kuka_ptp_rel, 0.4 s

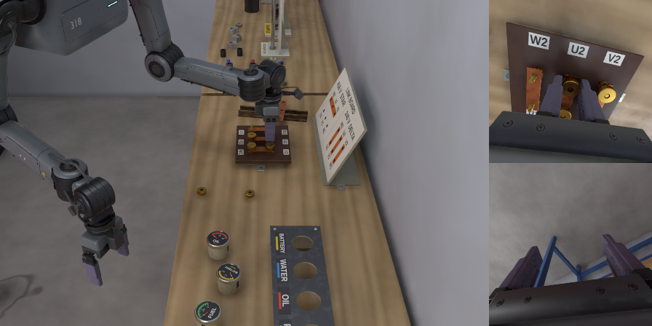R joints -30 -6 9 115 3 -85 -14, 250 -290 833, 0 0 -100, 0 100 0, 94. L joints 0 5 1 92 68 -96 138, 385 357 856, 0 0 -100, 45 -89 0, 27. Torso joints 572. Base. Camera 927 -953 1775, -35 73 -59, 90 43 -1

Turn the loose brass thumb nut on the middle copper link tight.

L: PTP_REL {A1 -2.61, A2 -1.93, A3 3.92, A4 3.13, A5 -18.08, A6 1.10, A7 -27.54}
L: GRIP(0.0)
